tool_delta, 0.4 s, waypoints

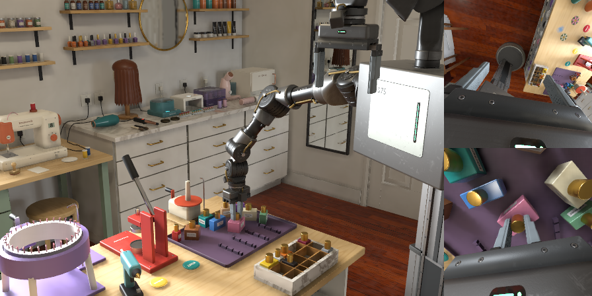R 54 818 1794, 0 100 0, 75 0 66, 25. L 253 157 989, 0 100 0, -74 0 68, 110. Base. Camera 881, 0 28 96, 100 1 0

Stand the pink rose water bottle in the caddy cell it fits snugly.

R499500477500500500475 L500500500 B500500500
